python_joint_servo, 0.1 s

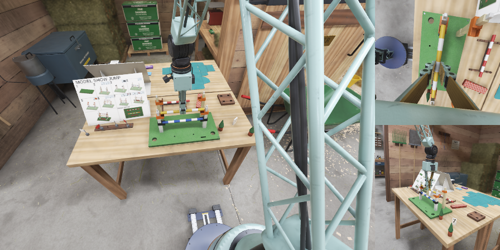R joints -22 32 112 0 37 102, 673 264 195, 0 0 -100, 98 17 0, 14. Torso joints 146. Base. Camera 58 213 754, 66 2 -75, 4 -100 0
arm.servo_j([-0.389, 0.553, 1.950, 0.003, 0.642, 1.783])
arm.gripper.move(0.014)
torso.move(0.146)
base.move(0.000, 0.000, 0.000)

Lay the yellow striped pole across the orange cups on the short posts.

arm.servo_j([-0.389, 0.556, 1.950, 0.003, 0.640, 1.783])
arm.gripper.move(0.008)
